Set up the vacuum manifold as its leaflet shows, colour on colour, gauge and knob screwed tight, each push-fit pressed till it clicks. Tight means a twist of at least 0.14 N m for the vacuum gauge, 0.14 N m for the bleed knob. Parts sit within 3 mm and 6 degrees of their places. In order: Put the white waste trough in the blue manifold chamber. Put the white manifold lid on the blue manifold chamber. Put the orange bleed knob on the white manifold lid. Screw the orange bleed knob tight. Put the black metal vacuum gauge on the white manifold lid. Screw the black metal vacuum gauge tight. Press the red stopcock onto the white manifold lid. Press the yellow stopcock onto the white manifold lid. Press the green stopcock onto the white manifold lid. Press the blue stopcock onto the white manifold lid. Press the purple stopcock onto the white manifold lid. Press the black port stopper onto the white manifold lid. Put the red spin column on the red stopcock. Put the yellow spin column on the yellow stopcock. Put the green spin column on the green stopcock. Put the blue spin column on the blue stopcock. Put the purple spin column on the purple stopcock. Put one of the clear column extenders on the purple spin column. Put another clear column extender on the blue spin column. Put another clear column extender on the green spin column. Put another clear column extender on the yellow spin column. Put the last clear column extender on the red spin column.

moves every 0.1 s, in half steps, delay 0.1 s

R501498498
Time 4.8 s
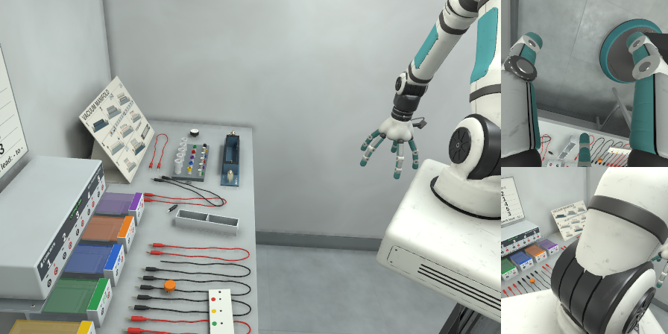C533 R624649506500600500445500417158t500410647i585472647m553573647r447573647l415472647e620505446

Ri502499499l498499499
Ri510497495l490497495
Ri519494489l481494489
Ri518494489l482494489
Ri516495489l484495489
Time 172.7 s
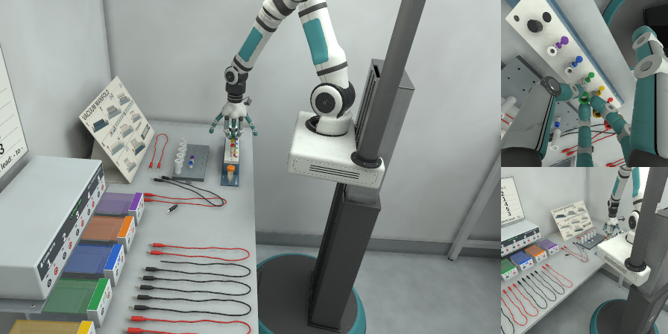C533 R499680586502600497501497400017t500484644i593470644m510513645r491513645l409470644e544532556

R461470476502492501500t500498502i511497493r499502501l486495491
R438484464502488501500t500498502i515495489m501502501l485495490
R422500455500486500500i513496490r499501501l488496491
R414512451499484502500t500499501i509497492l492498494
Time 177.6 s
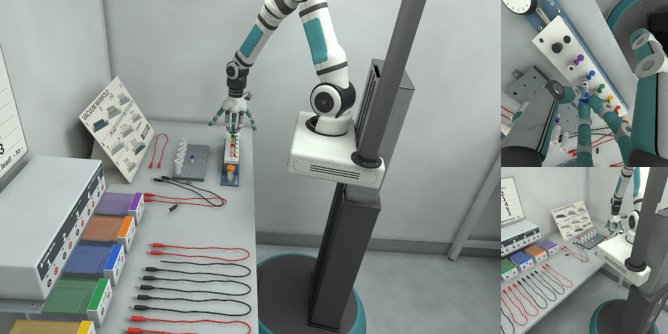C533 R499679595501600497501497400008t500488645i590471645m507510645r493510646l401468641e544533560

R502508501
R502514499i499500500l503501502
R502518501
R502518501
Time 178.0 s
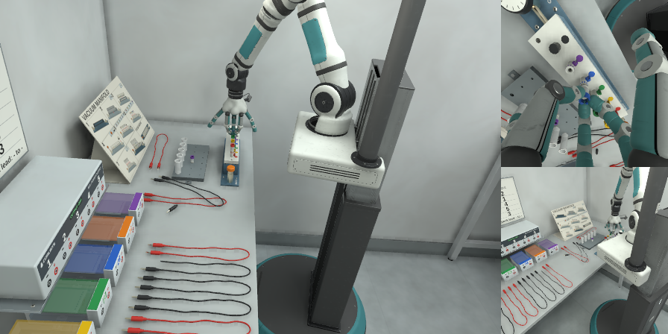C533 R498681595501600497501497400008t500488645i589471645m507510645r493509646l402468641e543535561

R502520499
R502522499
R502522499
hold
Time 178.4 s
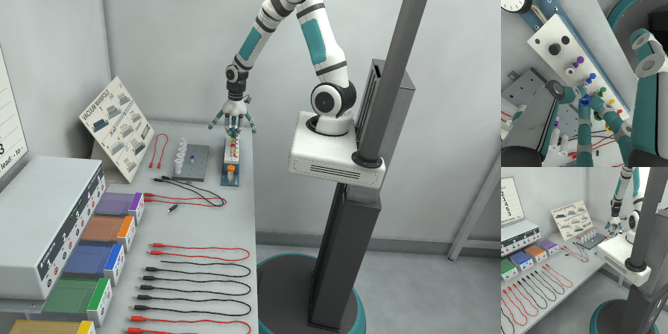C533 R498682595500600497501497400008t500488645i589471645m507510645r493509645l404469642e542535562

hold
R502510499t500517489m490487490r510486490
R502498499t500499500m500499500r500499500
R502498499m501500500r500501500
hold
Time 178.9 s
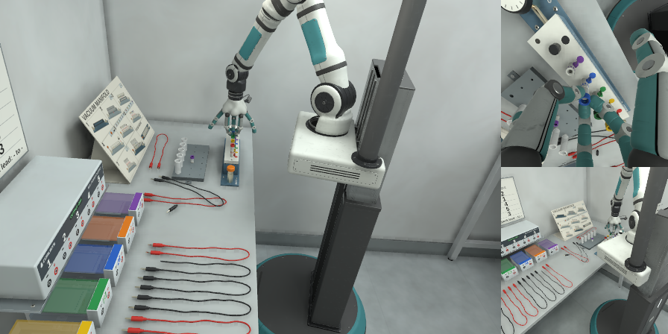C533 R498681595501600497501497400011t500486645i589471645m508511646r493510646l404469642e543535561

Rt500500499m500500499r500500499
R502496499i502500499m500501499r499501499l499500499
R502486499t500497500m502503500r497503500
R499476498t500497500m502504500r497504500
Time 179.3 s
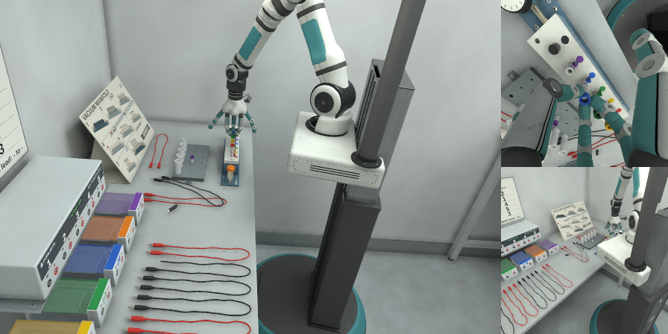C533 R499681595501600497501497400014t500484645i590471644m509512645r492512646l404469642e544534560

R482468490500496500500m501502500r498502500
R462468480502492501500i508497496m501502500r498502500l494498496
R438482469502490501500t500499501i515495491m501501501r499502501l489496492
R420500459502486501500t500498501m501502501r499502501l488496491
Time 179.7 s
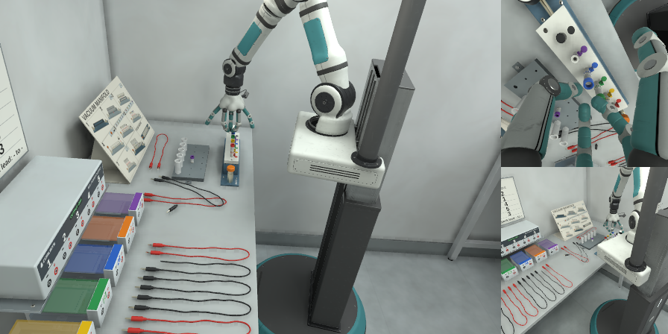C533 R492675592501600498505498400020t500482645i595470642m511515645r489514646l401468640e543533556

R411512454502484501500i512496492l490497492
R411516454499484502500i509497493l494498494
R415526456499484502500i507498494l496499496
R422538460501484502500i503499497
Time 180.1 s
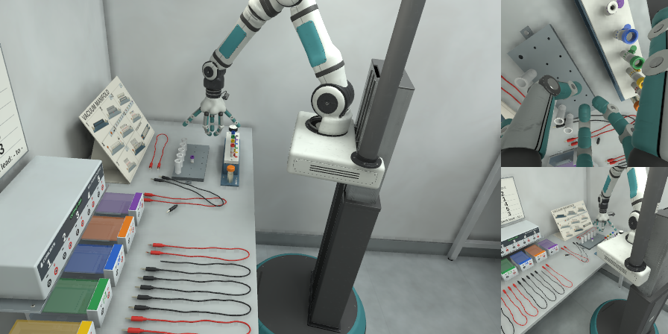C533 R475677583501600499515499401023t500480646i609465633m511516646r489516646l390464632e534537555

R436556468501484502500i504499496m501500500
R453572475501484502500i504498496
R473574486499486502500
R490564493499490502500
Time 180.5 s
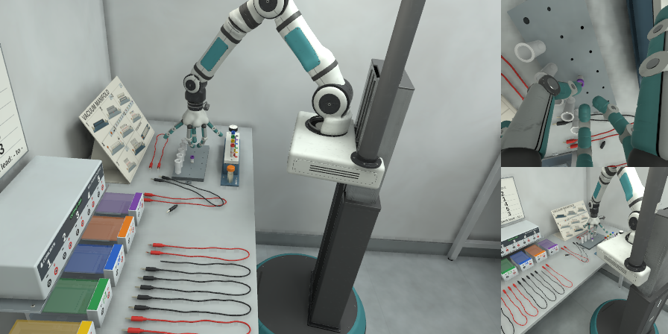C533 R460691575501600500529500404024t500480646i611464631m512516646r489516646l388464629e517550554

R498548499
R502532501i501500499
R502514501
hold
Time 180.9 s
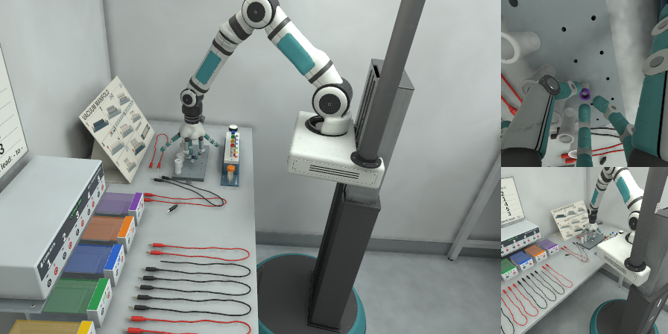C533 R459701575500600500532500405024t500480646i612463630m512516646r489516646l388464629e513554556

hold
hold
R504502501t500502500m498498500r502498500
R505504504t500504500m497497500r503496500
Rm497497500
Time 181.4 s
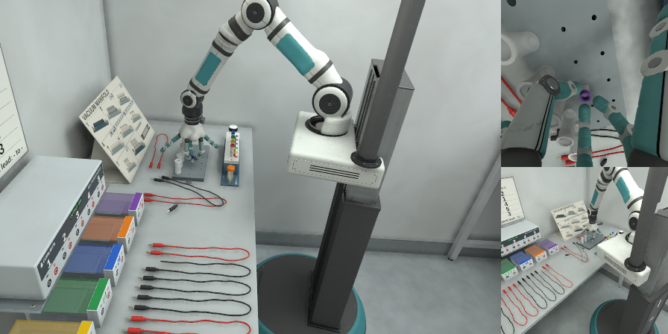C533 R459702575500600500532500405022t500481646i611464631m512515646r489515647l388464629e513555556

Rt500504500m497496500r503496500
Rt500504500m497496500r503496500
R502496501t500504500m497496500r503496500
R502486501t500499500m498498500r500499500
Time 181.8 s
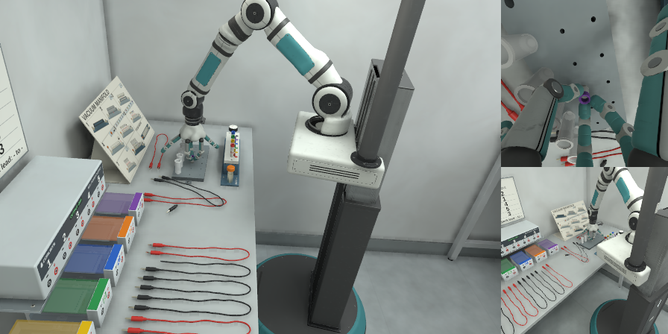C533 R459702575500600500532500405013t500485647i611464631m508512647r492511647l388464629e513555556

R502470501t500507496i500500499m496494496r504494496l501500502
R506450502500504500500t500515490i498501502m492489491r508488491l504501503
R510432507500508500500t500521486i495502504m489485488r512485487l506502505
R524420518500510500500i494502505m490486489l506502505
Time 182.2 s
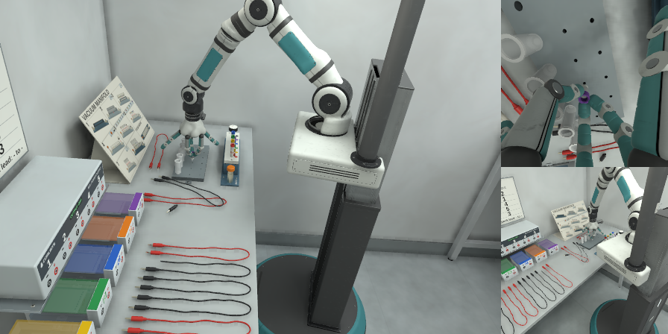C533 R460694575500600500530500404010t500486646i609465633m507510646r493510646l390464631e519548554

R541416529500514500500t500519488i494502505r511486489l506502505
R561432541500516500500i494502505r510486489l506502505
R576452554500516500500l506502504
R584470561498514499500l506502504
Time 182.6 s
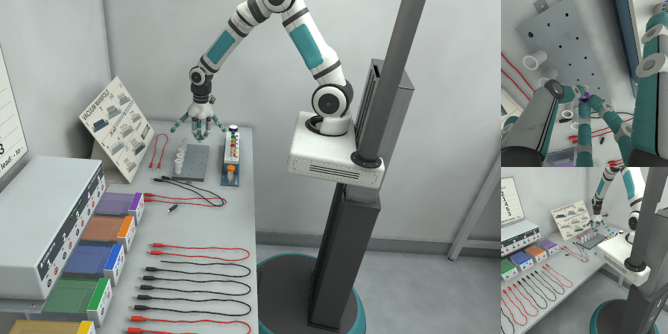C533 R470678583499600500519500402009t500486645i602467639m507510646r493510646l397467637e533538555

R585480563499514498500l507502504
R585484563501516498500l507502504
R584488561502516499500l507502504
R574500552501514498500l506502503
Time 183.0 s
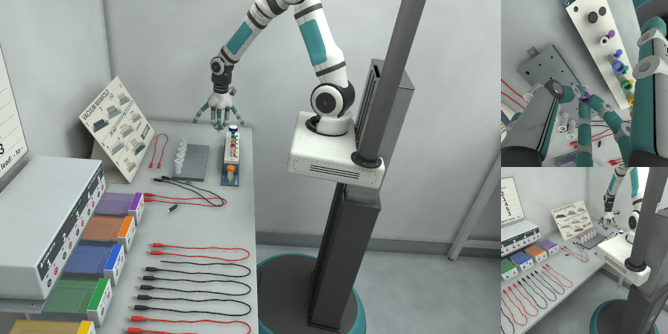C533 R488674597500600500507500400009t500486645i600468640m507510646r493509646l405469642e544533559

R559512541500510500500l505502503
R536522526
R516524509501502498500
R504516501
